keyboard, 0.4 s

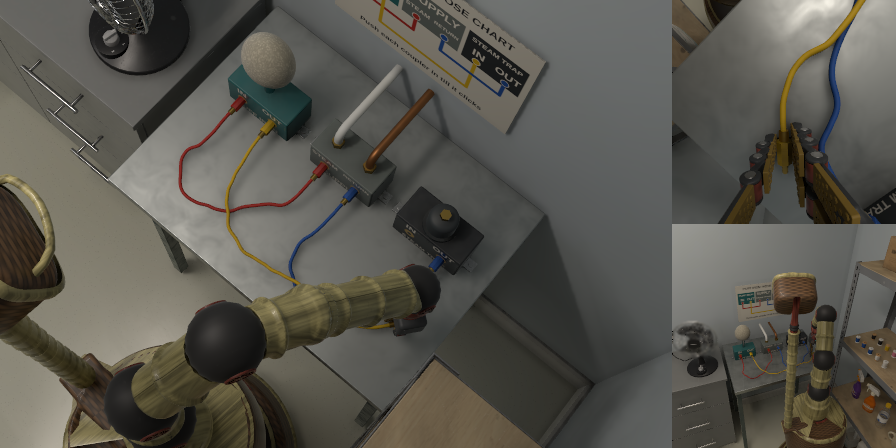R 204 1834 360, -1 100 -1, -19 1 98, 17. Camera 2681, 4 96 29, 100 -5 0

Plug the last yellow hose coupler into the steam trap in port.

> a3 r52 w11 q7 x17
